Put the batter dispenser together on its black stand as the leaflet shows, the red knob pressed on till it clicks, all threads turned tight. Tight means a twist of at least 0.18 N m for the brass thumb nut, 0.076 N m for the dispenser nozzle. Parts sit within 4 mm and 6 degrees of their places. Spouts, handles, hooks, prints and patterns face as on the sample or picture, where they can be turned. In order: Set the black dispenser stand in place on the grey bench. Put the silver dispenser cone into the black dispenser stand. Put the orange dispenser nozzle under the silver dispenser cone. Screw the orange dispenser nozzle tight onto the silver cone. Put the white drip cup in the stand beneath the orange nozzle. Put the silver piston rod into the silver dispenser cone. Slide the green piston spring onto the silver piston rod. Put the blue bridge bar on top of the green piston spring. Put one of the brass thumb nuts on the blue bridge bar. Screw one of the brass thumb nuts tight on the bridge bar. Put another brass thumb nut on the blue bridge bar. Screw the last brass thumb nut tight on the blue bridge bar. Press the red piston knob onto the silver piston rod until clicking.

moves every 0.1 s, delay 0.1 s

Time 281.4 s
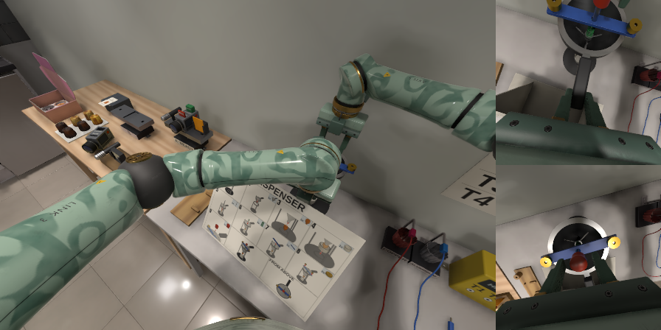C547 R563604360500600500582500442050e602544299 L543614330520590537585502448024e460567301 E500547

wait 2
R500485499 L500500500500500500522
R503470496500500500510 L500497500
R512468486 L500484499
R521473474 L498470498500500500503
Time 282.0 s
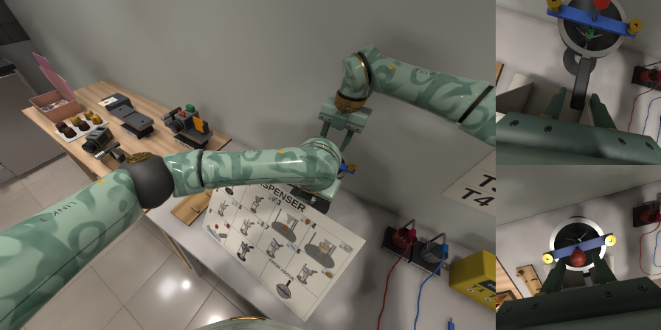C547 R564596359501600500582500442060e606539297 L543613330520590537585502448046e460565301 E500547

R530477465 L492467499
R535480459 L482470501500500500511
R536482457 L466477504
R533483460 L451482506
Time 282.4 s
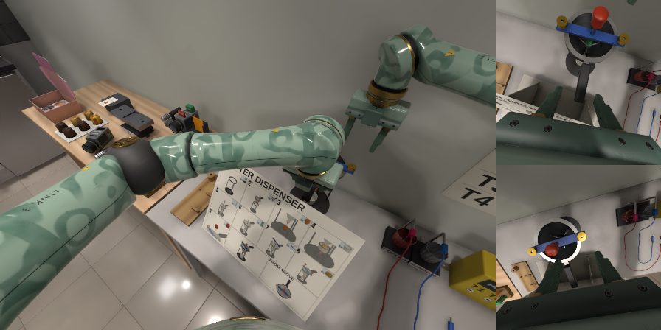C547 R578586344500600501582500442060e622535282 L537600330521590538585502448060e451559305 E500547

R520489475 L444485506
L441486507
R500500499499500500500 L440486508
L440486507
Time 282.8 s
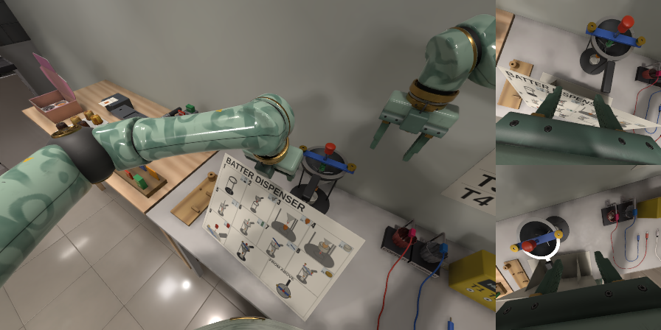C547 R585582335500600500582500442060e627534276 L513593333521590538585502448060e428555305 E500547

L441487506500500501500
L445487505e452496483
L466492503
hold
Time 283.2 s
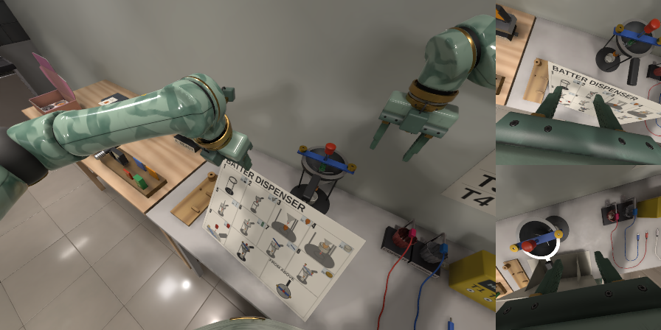C547 R585583335500600500582500442060e627534276 L490587335521590538585502448060e409553299 E500547

L499501501
hold
hold
hold
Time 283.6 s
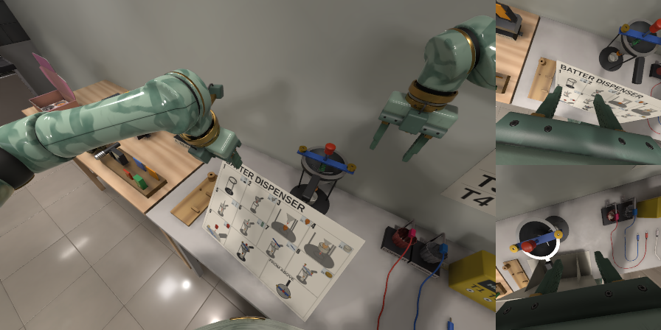C547 R585583335500600500582500442060e627534276 L488587335520591537585502448060e408553298 E500547

hold
hold
hold
hold
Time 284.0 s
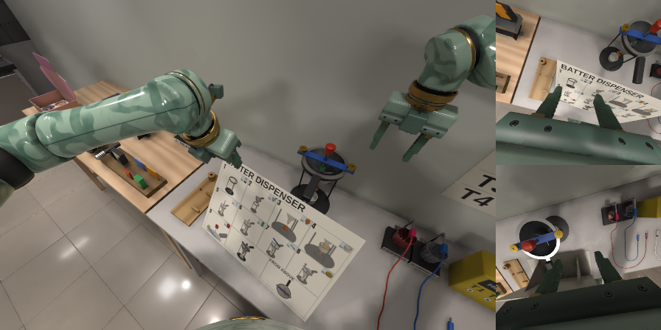C547 R585583335500600500582500442060e627534276 L488587335520591537585502448060e409553299 E500547

hold
hold
hold
hold
